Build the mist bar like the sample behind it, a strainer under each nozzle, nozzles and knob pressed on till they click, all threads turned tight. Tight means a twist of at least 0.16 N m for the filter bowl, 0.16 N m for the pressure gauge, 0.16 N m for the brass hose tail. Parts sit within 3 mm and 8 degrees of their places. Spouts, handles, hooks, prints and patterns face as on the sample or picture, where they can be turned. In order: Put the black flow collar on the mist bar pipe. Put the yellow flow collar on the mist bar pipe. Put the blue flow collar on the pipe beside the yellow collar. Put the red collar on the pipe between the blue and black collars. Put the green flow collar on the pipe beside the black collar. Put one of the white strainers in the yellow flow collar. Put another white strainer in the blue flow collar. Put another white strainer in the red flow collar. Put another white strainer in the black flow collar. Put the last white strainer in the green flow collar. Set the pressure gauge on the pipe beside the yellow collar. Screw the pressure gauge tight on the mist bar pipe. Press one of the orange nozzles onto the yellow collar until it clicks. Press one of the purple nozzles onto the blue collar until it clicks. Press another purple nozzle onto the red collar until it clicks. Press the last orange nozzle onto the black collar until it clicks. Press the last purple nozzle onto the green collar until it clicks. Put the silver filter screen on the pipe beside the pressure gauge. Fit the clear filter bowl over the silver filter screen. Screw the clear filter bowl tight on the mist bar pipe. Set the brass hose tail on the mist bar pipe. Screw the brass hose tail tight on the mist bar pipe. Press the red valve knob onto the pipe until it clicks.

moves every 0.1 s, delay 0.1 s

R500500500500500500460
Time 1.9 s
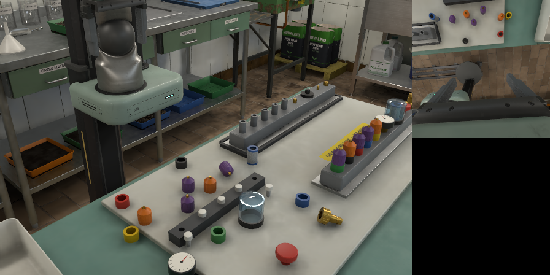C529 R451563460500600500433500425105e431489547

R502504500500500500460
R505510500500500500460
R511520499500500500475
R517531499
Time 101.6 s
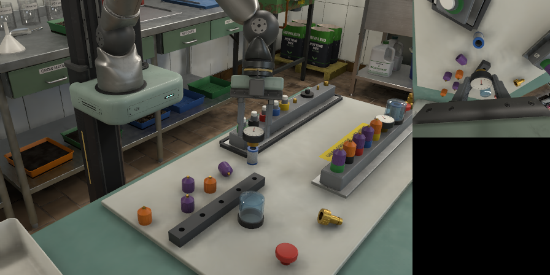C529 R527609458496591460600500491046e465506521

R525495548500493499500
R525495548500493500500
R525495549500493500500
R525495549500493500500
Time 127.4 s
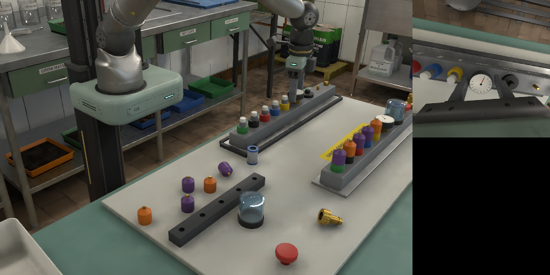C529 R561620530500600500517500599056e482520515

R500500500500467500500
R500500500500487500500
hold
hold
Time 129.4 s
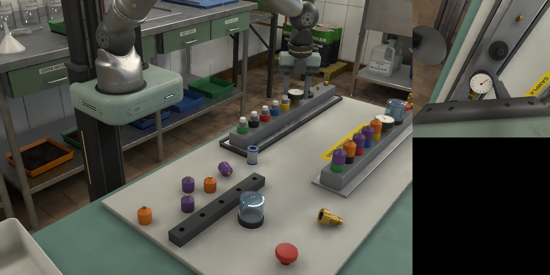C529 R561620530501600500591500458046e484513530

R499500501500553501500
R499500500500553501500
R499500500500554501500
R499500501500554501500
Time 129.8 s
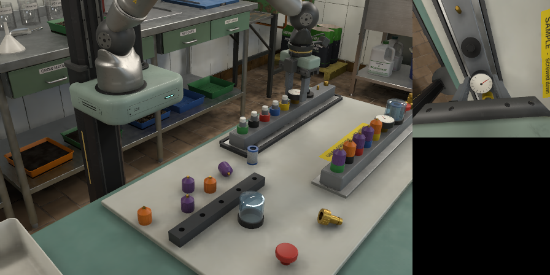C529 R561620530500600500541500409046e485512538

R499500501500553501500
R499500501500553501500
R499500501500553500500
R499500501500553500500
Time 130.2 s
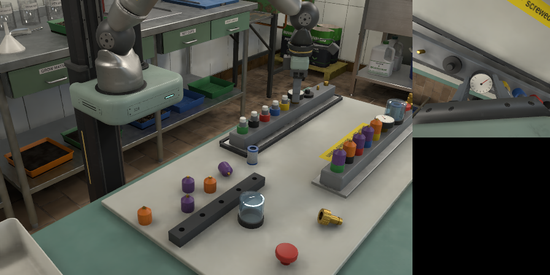C529 R561620530500600500453500412046e487511545

R499500501501553500500
R499500501501553500500
R499500501501553500500
R499500501501553500500
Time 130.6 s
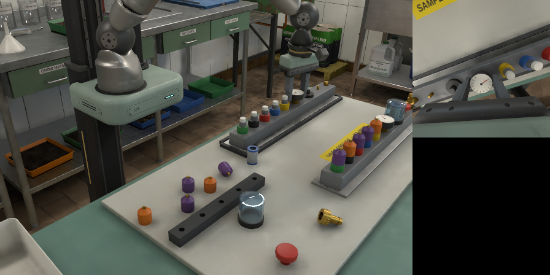C529 R561620530500600500407500464046e489512551

R499500501500553500500
R499500501500554500500
R500500501500554500500
R500500501500553500500
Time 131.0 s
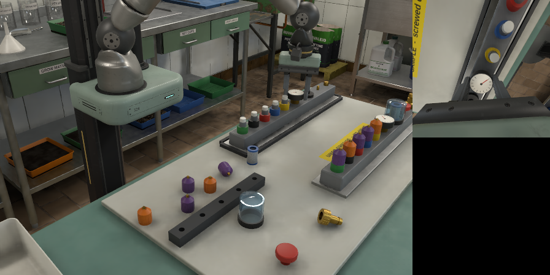C529 R561620530500600500410500544046e490513558

R500500501500553500500e505504519
R500500501500553500500
R500500501500551500500
R500500500500535500500
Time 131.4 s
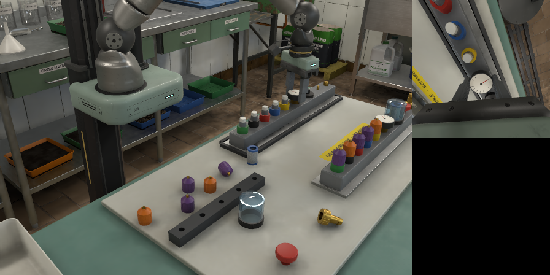C529 R561620530500600500476500597046e493515566

R500500500500514500500
hold
hold
R500500501500499500510
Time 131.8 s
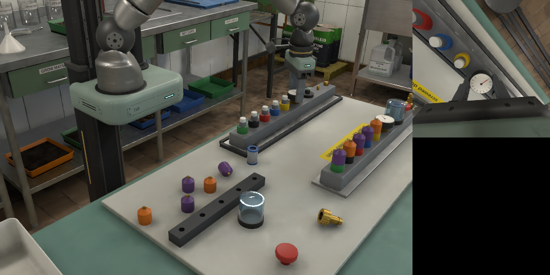C529 R561620530500600500482500598046e493515567

hold
hold
hold
R500500499500493500500
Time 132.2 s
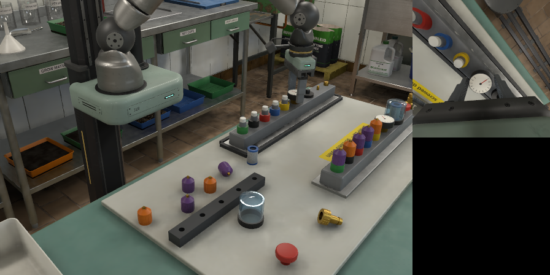C529 R561620530500600500481500598056e493515567

R500500499500474500500
R500500499500458500500
R500500500500452500500
R500500500500451500500
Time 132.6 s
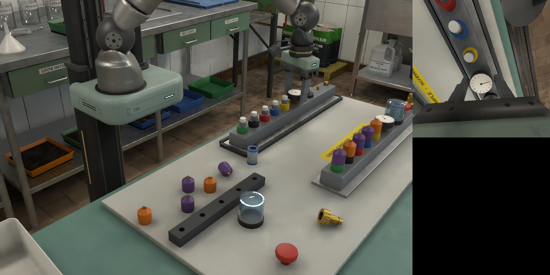C529 R561621530500600500433500574056e492514562

R499500500500452500500
R499500500500452500500
R500500500500451500500
R501500500501459500500
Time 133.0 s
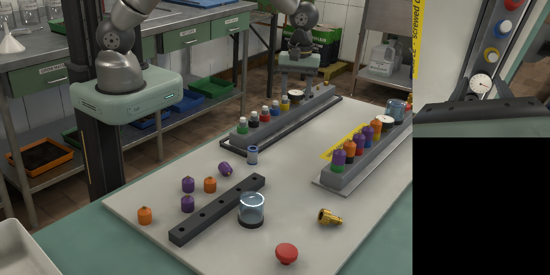C529 R561621530500600500400500508056e490512555

R500499500501479500500
hold
R500500501500500500500
hold
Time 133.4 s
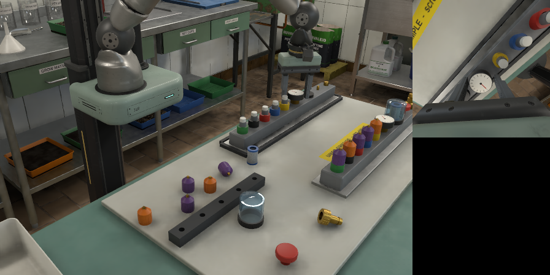C529 R561620530500600500401500489056e489512554

R500500500500500500482
hold
hold
hold
R500500500500505500491
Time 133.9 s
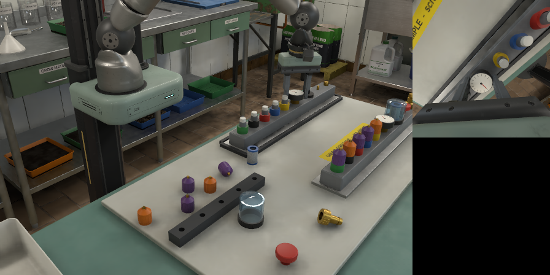C529 R561620530500600500401500489046e489512554

R500500500500515500500
R500500500500524500500
R500500500500527500500
R499500500500528500500
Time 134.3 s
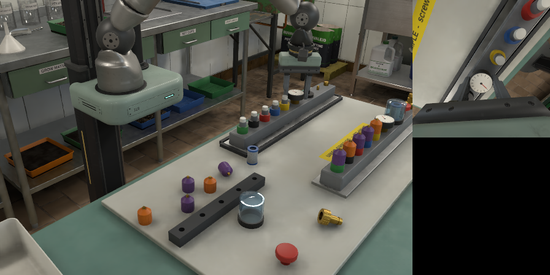C529 R561620530500600500402500520046e490512556

R499500500500530500500
R499500500500529500500
R499500500500522500500
R499500500500515500500
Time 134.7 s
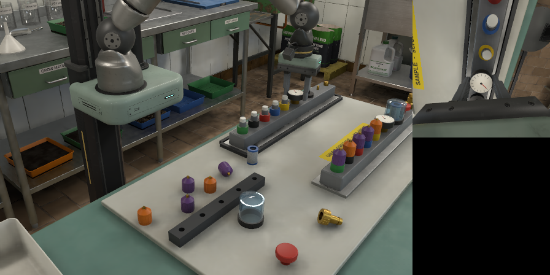C529 R561620530500600500417500556046e491513559

R499500500500510500500
R499500500500506500500
hold
hold
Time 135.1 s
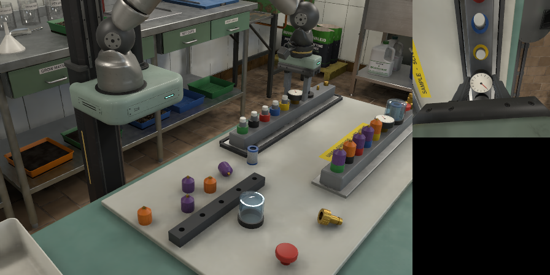C529 R561620530501600500421500562046e491513560

R499500500500504501510
R499500500500504501509
hold
hold
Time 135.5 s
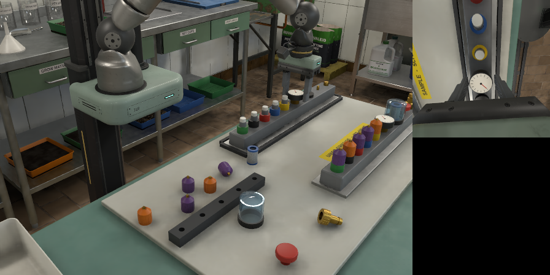C529 R561620530500600500423500564055e491513560

R500496500
R500485500
R497476496
R491473487
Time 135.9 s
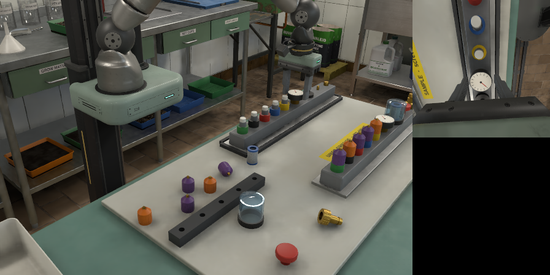C529 R561616530500600500424500565055e489511560

R485476477
R477485467
R472494459
R471499457
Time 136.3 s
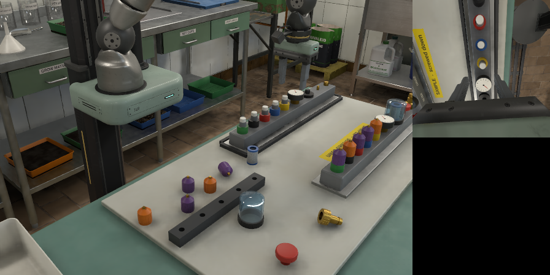C529 R553608518500600500424500565055e482506555

R471502458
R472502458
R471502458
R471501458
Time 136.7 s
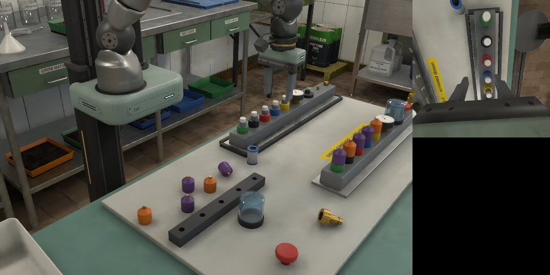C529 R540608499500600501424500565055e479505547

R471501458
R471502457
R471502458
R472501458
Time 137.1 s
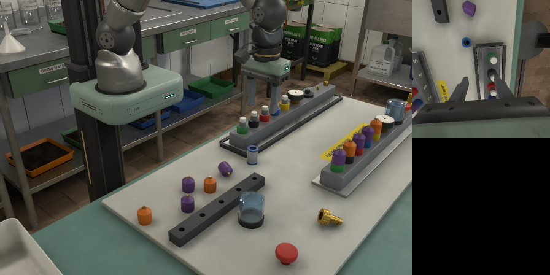C529 R528609479500600501424499565055e477505538

R472501458
R472502458
R471502458
R471502458
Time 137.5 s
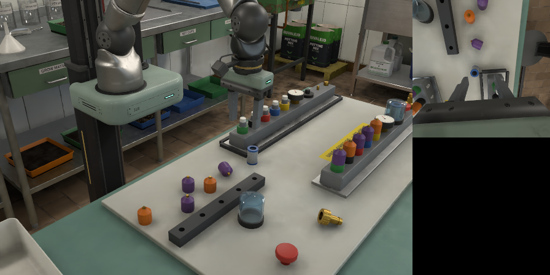C529 R514609458500600501424499565055e475508527

R471504458
R472508459
R475515463
R481524472e503516478
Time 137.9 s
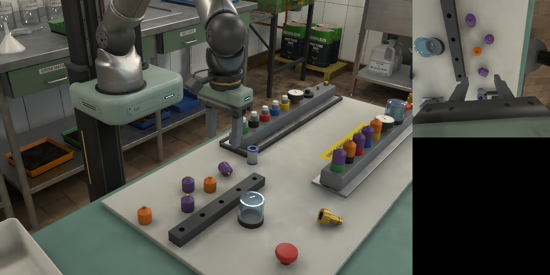C529 R503612442500600501424499565055e474514515

R488527482e505515484
R495521492
R499512498
R500505501
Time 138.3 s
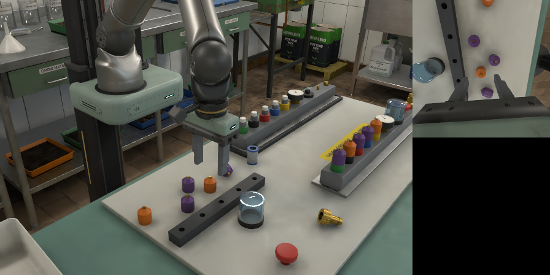C529 R499622435500600500424499564055e475519510

hold
hold
R501505499499500499488
R501512499
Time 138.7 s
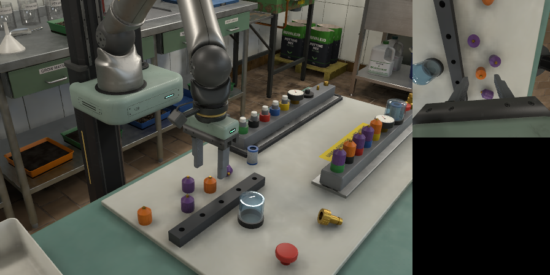C529 R499623435500600500424500565053e475519510

R500518500
R500520500
R499517500
R500512500
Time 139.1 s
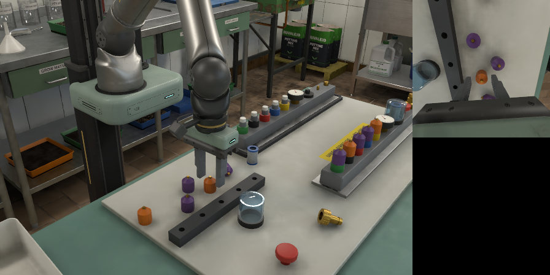C529 R499631435500600500424501565043e477522507

R500506500
hold
hold
hold
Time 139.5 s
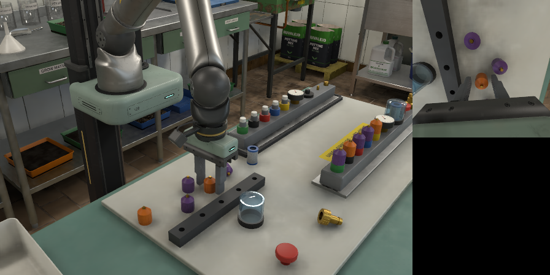C529 R499633435501600500424501565043e477523507

R500500500500500500460
R500500500500500500460
R500500500500500500471
hold
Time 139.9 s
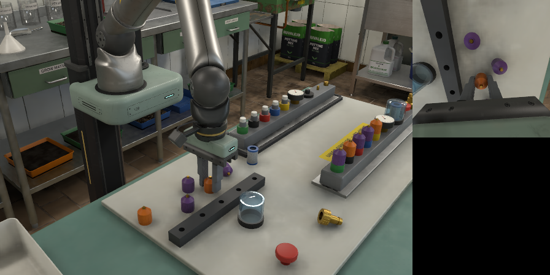C529 R499633435501600500424501565026e477523507

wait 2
R500492500
R501483501
R503470504500498500500
R506461509500496500500
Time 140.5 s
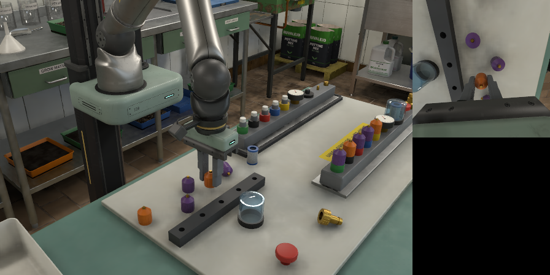C529 R500626436501600499423501564026e476520510

R512461520500493500500
R519467530500490500500
R524476536500488501500
R526484540501488501500
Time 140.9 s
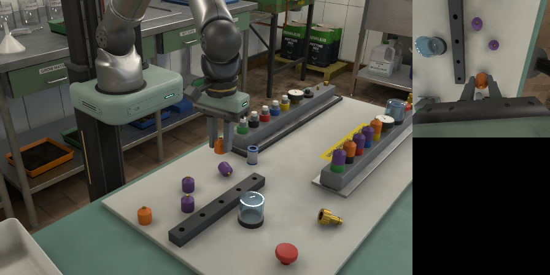C529 R507611448501600499415501552026e473510521

R528490542501488500500
R528493542500488500500
R528496542500488500500
R528497543501488500500
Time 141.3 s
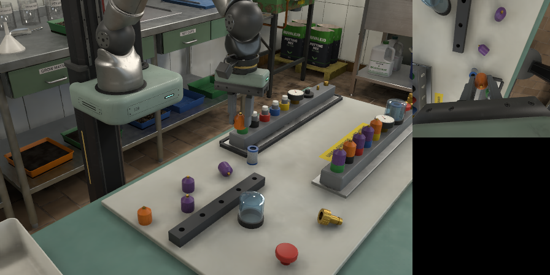C529 R519608467500600499406501535026e473505531

R528496543500488500500
R528496543500488500500
R528497543501489500500
R528497542501489500500
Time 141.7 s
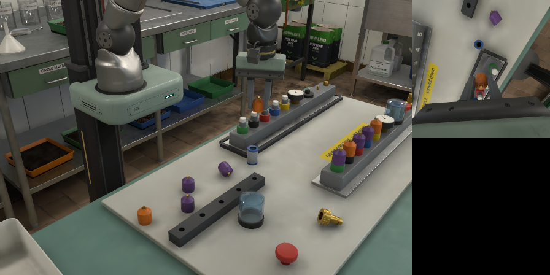C529 R532606488500600500401500516026e473503540

R528496543500488500500
R528496543500488500500
R528497542500489500500
R527500541500489500500
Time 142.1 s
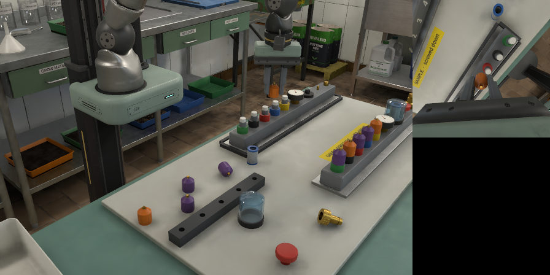C529 R543604505500600500400500500026e475502547

R524507538500492500500
R520513530500496500500
R512514517
R504512506
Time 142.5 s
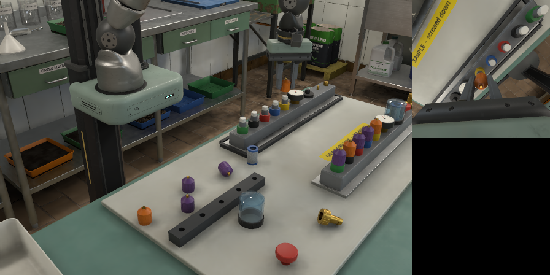C529 R552609519500600500400500492026e480505551

R500507501
hold
hold
hold
R500501499
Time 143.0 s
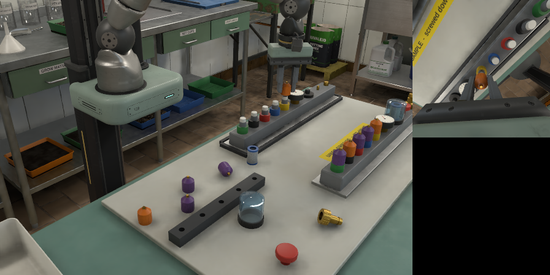C529 R551611519500600500400500492026e481505550

R499502499
R499503499
R500504499
R500505500
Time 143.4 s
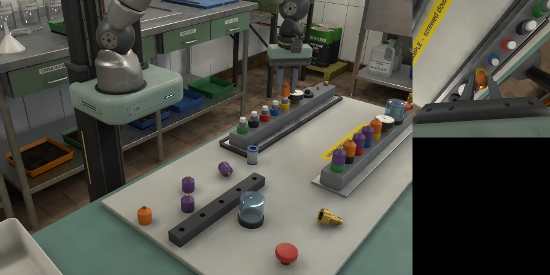C529 R551612519500600500400500492026e481506550

R500506500
R500506500
R500506500
R500505500
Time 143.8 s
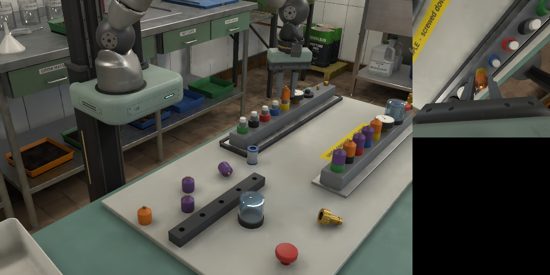C529 R551615519500600500400500492026e482506550

R500504500
hold
hold
R499508500
R499513500
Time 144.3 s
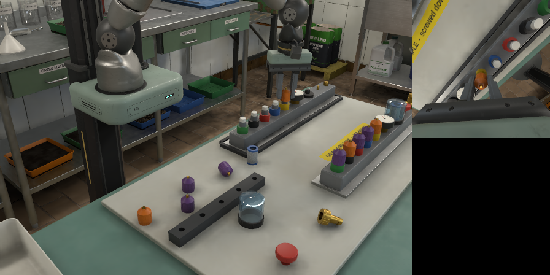C529 R551615519500600500400500492026e483507550

R500514500
R500516500
R500516500
hold
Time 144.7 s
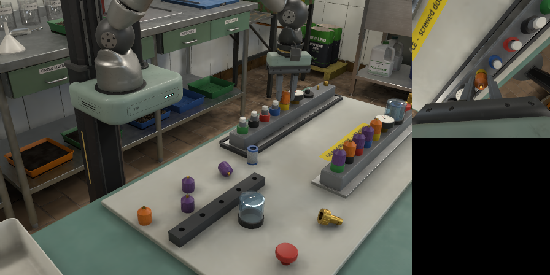C529 R551618519500600500400500492026e484508549

R500506500
R500500500
R500499500
R500498500
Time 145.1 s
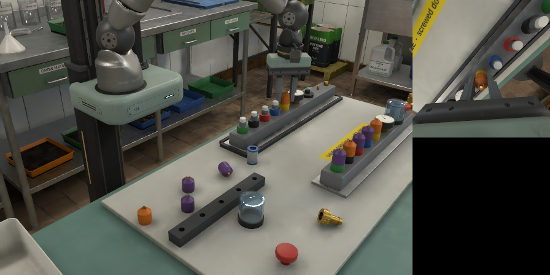C529 R551618519500600500400500492026e483508549

hold
hold
R500500500
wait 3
R500500500500500500517
hold
hold
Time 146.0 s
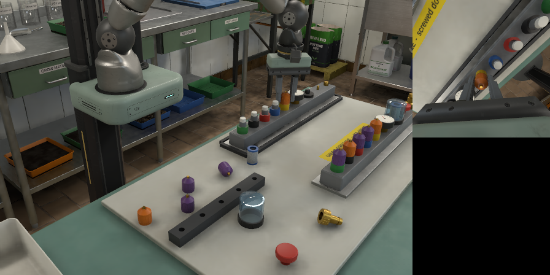C529 R551618519500600500400500492043e483507549

hold
R500494500
R500479500
R497468496
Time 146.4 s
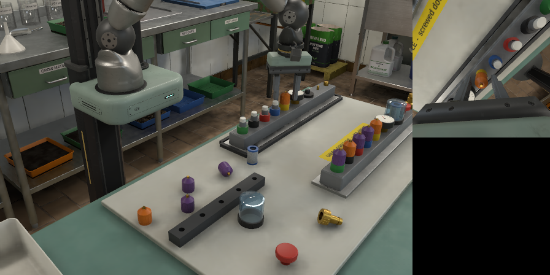C529 R551612519500600500400500492043e482506550

R490470488
R482479478
R475492469
R470502463
